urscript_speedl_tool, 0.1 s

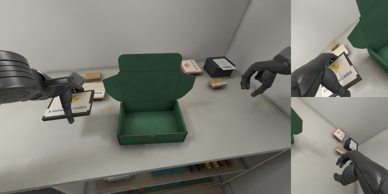R 373 303 341, 0 100 -5, -10 5 99, 25, tips 15 27 124, 24 67 125, 6 66 126, -10 40 66, -21 39 60. L -234 326 287, -1 100 2, 10 2 -100, 96, tips 15 13 122, 21 -110 121, 5 -109 123, -12 -106 122, -28 -103 103. Base. Head 0 36. Camera 1274, 0 71 71, 100 0 0

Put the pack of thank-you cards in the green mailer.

speedl(in_tool([0.000, 0.000, 0.000, 0.00, 0.00, 0.00]), a=5) # right
rq_move(188) # right
set_thumb([0.000, 0.000, 0.000]) # right
set_index([0.000, 0.000, 0.000]) # right
set_middle([0.000, 0.000, 0.000]) # right
set_ring([0.000, 0.000, 0.000]) # right
set_little([0.000, 0.000, 0.000]) # right
speedl(in_tool([0.168, 0.052, -0.004, 0.15, 0.00, 0.04]), a=5) # left
rq_move(11) # left
set_thumb([0.000, 0.000, 0.000]) # left
set_index([0.000, 0.000, 0.000]) # left
set_middle([0.000, 0.000, 0.000]) # left
set_ring([0.000, 0.000, 0.000]) # left
set_little([0.000, 0.000, 0.000]) # left
set_base([0.000, 0.000, 0.00])
set_head([0.00, 0.00])
